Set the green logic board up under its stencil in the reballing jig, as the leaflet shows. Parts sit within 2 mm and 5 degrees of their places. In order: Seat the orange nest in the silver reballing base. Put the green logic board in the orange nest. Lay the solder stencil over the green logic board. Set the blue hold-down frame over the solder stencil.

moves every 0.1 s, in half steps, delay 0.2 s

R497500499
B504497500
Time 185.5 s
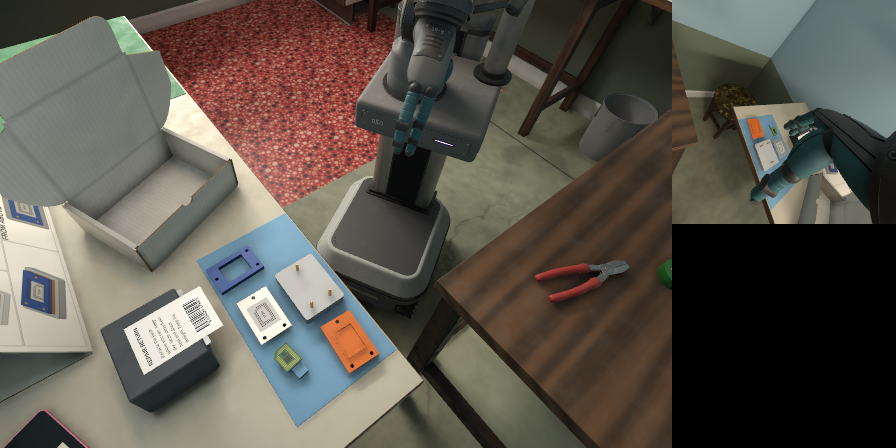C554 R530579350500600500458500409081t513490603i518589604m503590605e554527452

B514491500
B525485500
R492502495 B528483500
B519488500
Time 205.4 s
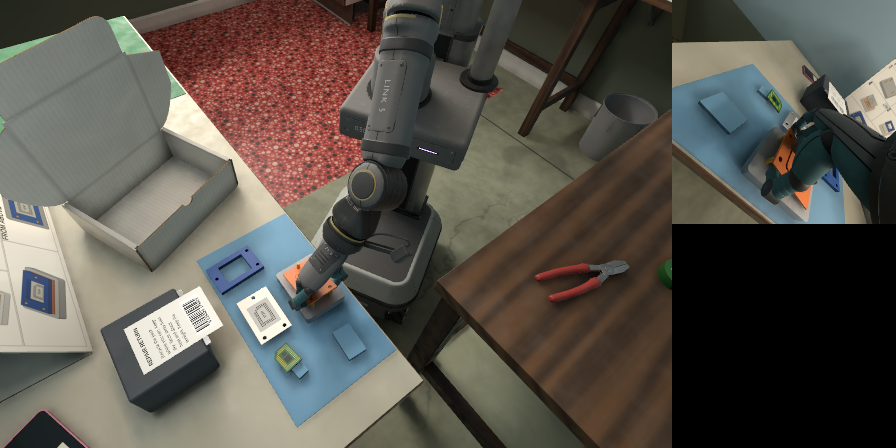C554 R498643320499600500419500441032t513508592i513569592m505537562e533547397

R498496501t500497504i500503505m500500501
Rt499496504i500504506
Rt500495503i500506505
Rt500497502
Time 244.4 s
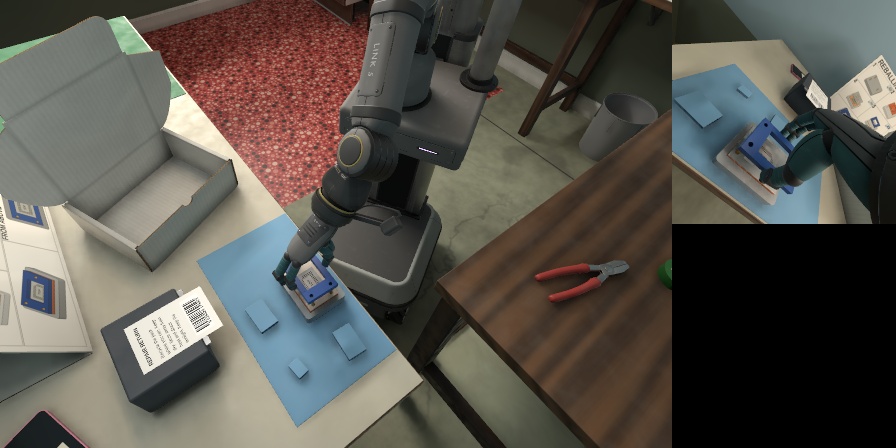C554 R494634326500600500418500443052t513508604i517572605m504573605e530541405

hold
R502506499501500497500
R502514499501498497500
R502520499
R500520500
R500518500
R500516500
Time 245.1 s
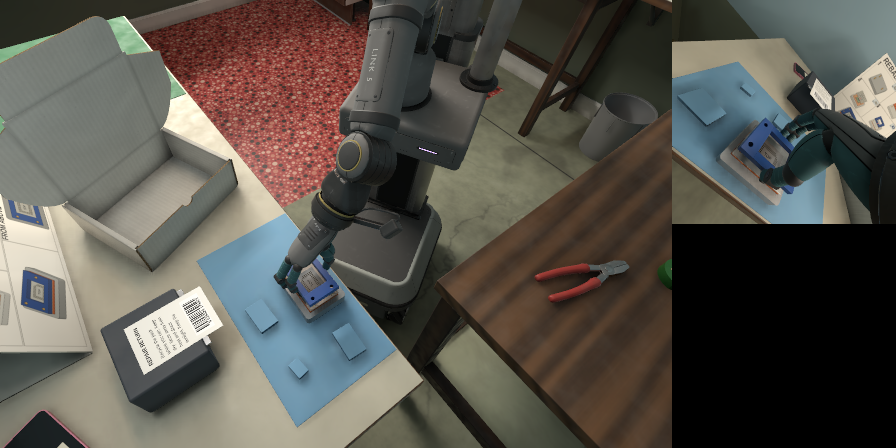C554 R494637326501600501419501442052t513508604i517572605m504573605e530542403

R500512500
hold
hold
hold
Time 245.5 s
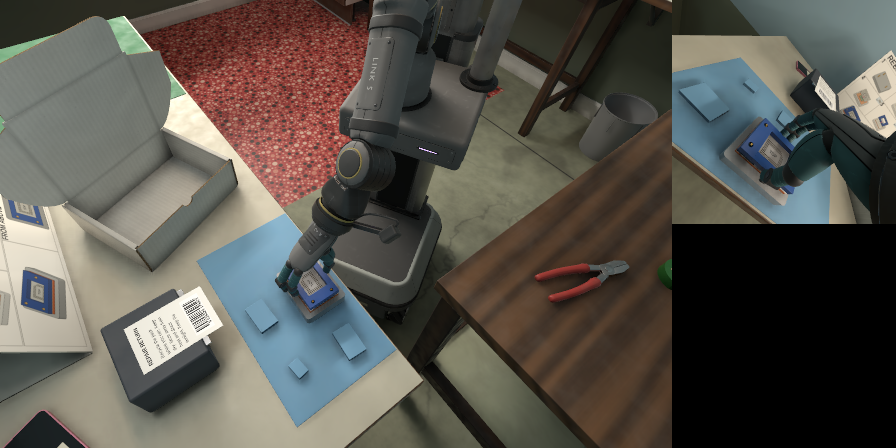C554 R494640326501600501419501442052t512508604i517572605m504573605e530543402

Rt501507500i501495500
Rt500502500i500498500m500499500
Rt500499500i500501500m500501500
Rt500499500i499502500m500502500
Rt500498500i500502500m500502500
Rt500498500i500503500m500503500
Rt500494500i500505500m500506500
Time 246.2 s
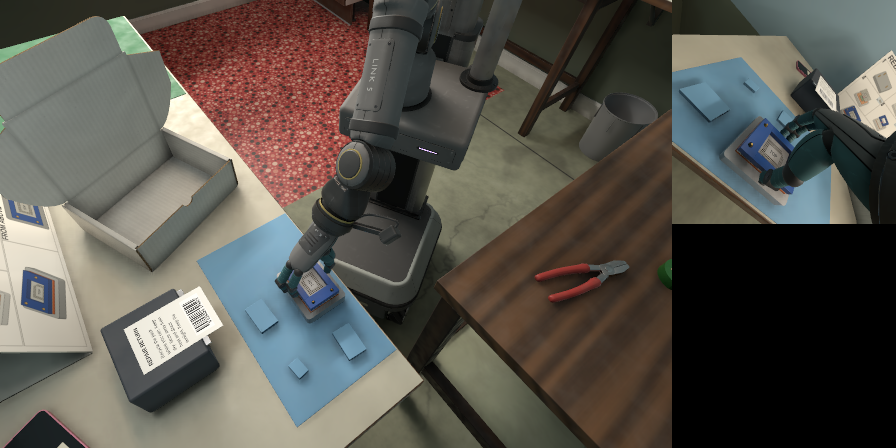C554 R495640326501600501419501442055t512506604i517573605m504574605e530543402

Rt500493500i500506500m500506500
hold
hold
R498498501
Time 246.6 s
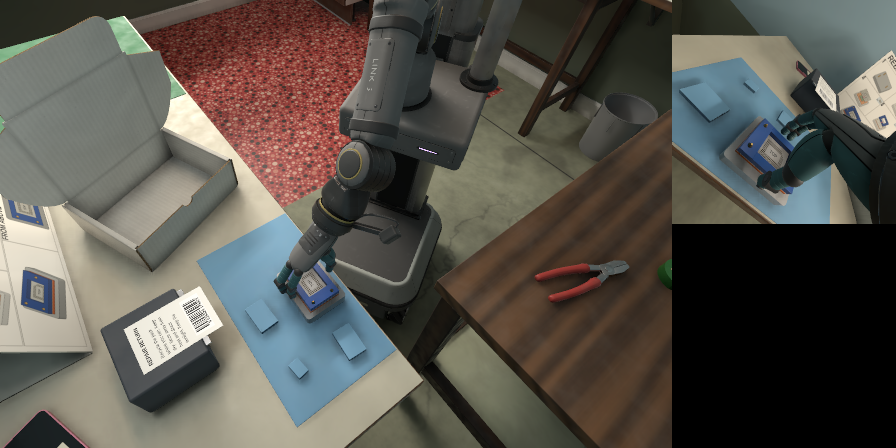C554 R495640326501600501419501442065t512501605i517579605m503579606e530543402

R500484500
R502466503
R511438519498500501500
R523420538
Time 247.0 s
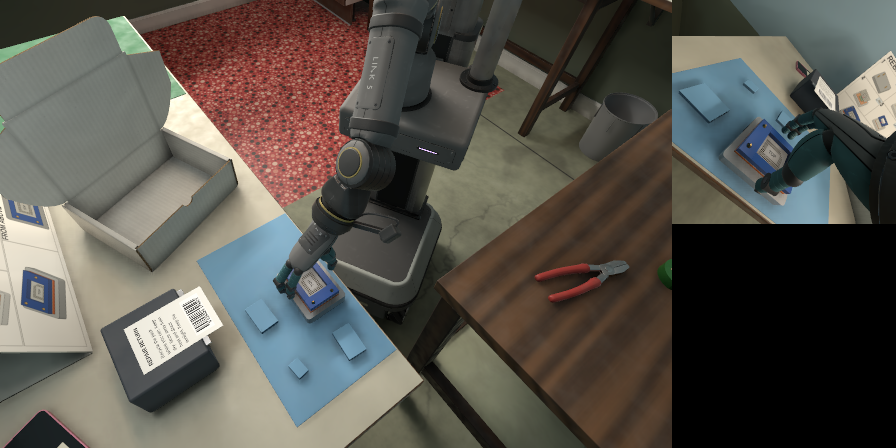C554 R495638326501600501419501442070t512498604i517581605m503581606e530543402

R531410551
R530416554
R523436542
R515458528
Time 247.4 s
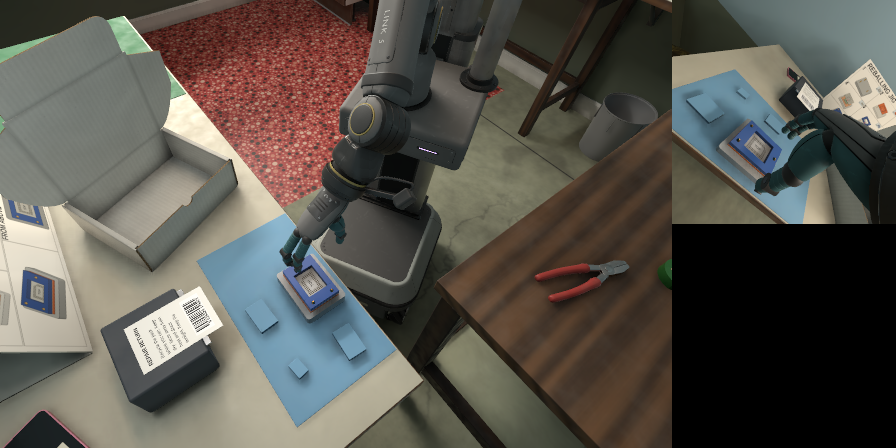C554 R498625332500600499419500442070t512498604i517581605m503581606e533536412

R507478515
R503490505
hold
hold
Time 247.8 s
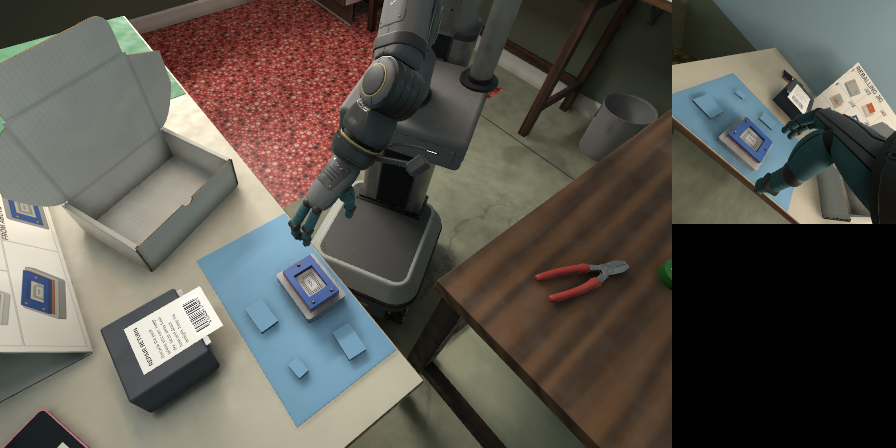C554 R501617337500600500419500442070t512498604i517581605m503581606e535532421

hold
hold
hold
hold
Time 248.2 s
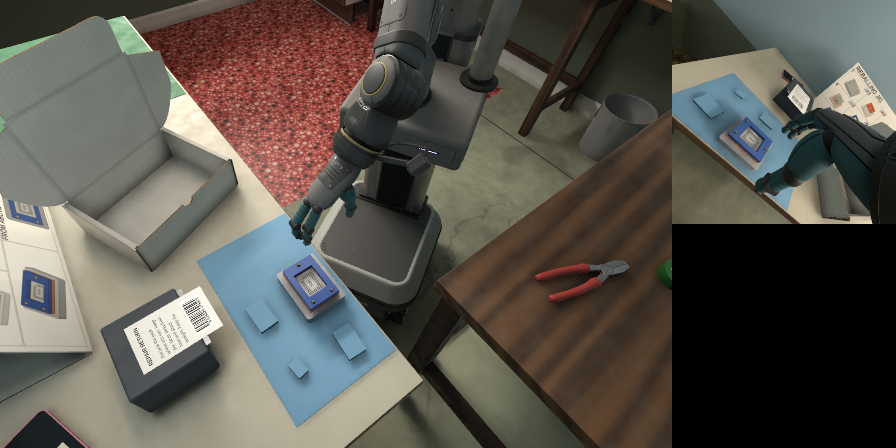C554 R501617337500600500419500442070t512498604i517581605m503581606e535531422

hold
hold
hold
hold
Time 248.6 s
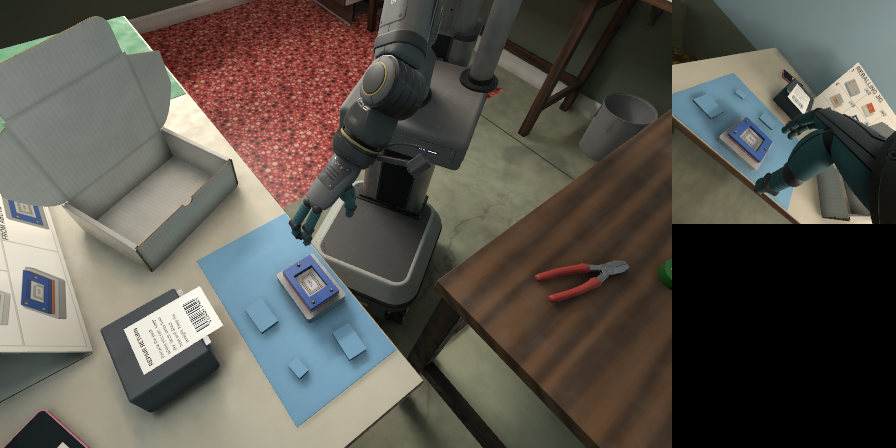C554 R501617337500600500419500442070t512498604i517581605m503581605e535532422

done
